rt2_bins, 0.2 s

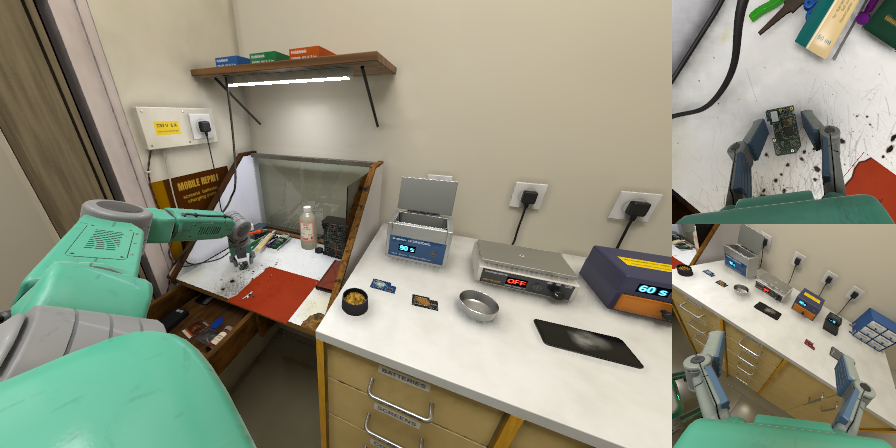R 412 -331 423, 68 62 -40, 71 -69 15, 116. L 344 905 15, 12 40 -91, 95 -30 0, 43. Base. Head 49 24. Camera 101 72 539, 60 69 -42, 76 -66 0

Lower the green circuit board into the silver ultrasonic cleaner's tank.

0 128 128 128 128 128 128 0 128 128 128 128 128 128 195 128 128 128 128 128
